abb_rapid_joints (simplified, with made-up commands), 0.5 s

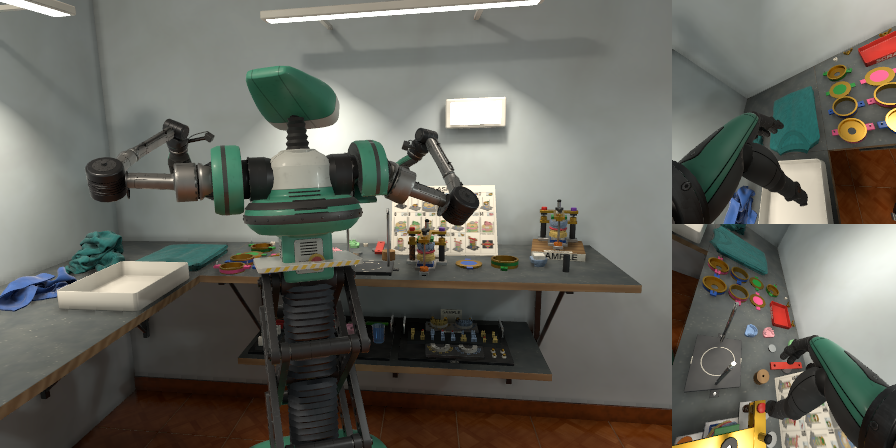R joints -14 62 56 119 96 -96 -22, 350 -420 286, 1 0 -100, 82 58 0, 68, tips 15 5 124, 24 89 126, 7 88 125, -10 40 66, -22 39 60. L joints 85 95 -50 130 87 -82 37, 399 332 335, -1 1 -100, -100 -1 1, 96, tips 15 12 123, 21 -106 124, 4 -106 125, -13 -107 122, -28 -104 102. Torso joints 266. Base. Camera -1411 229 523, 96 -22 -19, -23 -97 -3
T_ROB_R: MoveAbsJ [-13.8,62.1,55.8,118.7,95.6,-96.5,-22.0], v10, fine, tool0;
T_ROB_R: g_MoveTo 68.1;
T_ROB_R: Set_thumb [15.4,5.3,124.4];
T_ROB_R: Set_index [23.6,88.6,125.6];
T_ROB_R: Set_middle [6.7,88.2,125.0];
T_ROB_R: Set_ring [-9.8,40.0,66.0];
T_ROB_R: Set_little [-21.6,39.4,59.7];
T_ROB_L: MoveAbsJ [84.5,94.5,-50.1,129.8,86.7,-82.2,36.8], v10, fine, tool0;
T_ROB_L: g_MoveTo 96.0;
T_ROB_L: Set_thumb [15.1,12.0,123.1];
T_ROB_L: Set_index [21.1,-105.7,124.2];
T_ROB_L: Set_middle [4.0,-106.3,125.3];
T_ROB_L: Set_ring [-12.5,-106.9,121.6];
T_ROB_L: Set_little [-28.1,-104.4,102.2];
Set_torso [266.3];
Set_base [0.0,0.0,0.0];

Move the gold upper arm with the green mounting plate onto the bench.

T_ROB_R: MoveAbsJ [-13.8,61.9,56.1,119.0,95.6,-96.7,-21.8], v80, fine, tool0;
T_ROB_R: Set_thumb [15.5,5.4,124.4];
T_ROB_R: Set_index [23.6,88.7,125.6];
T_ROB_R: Set_middle [6.6,88.0,124.9];
T_ROB_R: Set_ring [-9.8,40.0,66.2];
T_ROB_R: Set_little [-21.4,39.4,59.8];
T_ROB_L: MoveAbsJ [84.6,95.1,-50.2,130.0,87.0,-81.9,36.7], v150, fine, tool0;
Set_base [35.9,-13.7,-2.6];
